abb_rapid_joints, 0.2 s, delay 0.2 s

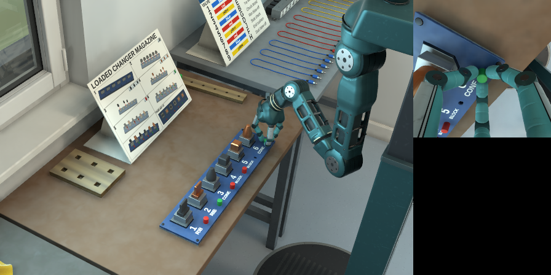R joints 26 -12 132 18 -84 156, 338 -88 32, 1 1 -100, -100 -3 -1, 14, tips 0 -15 152, 13 8 152, -14 8 152. Torso joints 617. Base. Camera -219 1344 1264, 38 -68 -63, -85 -52 5
MoveAbsJ [26.4,-11.8,132.2,18.3,-83.9,156.1], vmax, fine, tool0;
g_MoveTo 14.4;
Set_thumb [0.0,-15.4,151.7];
Set_index [13.2,7.6,151.9];
Set_middle [-13.7,7.9,151.8];
Set_torso [617.3];
Set_base [0.0,0.0,0.0];

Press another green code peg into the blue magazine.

MoveAbsJ [28.4,-4.4,136.6,18.9,-95.2,159.0], vmax, fine, tool0;
g_MoveTo 24.0;
Set_thumb [0.0,-19.7,151.4];
Set_index [17.7,10.9,152.1];
Set_middle [-18.1,10.2,152.0];
Set_base [-0.2,0.0,0.0];
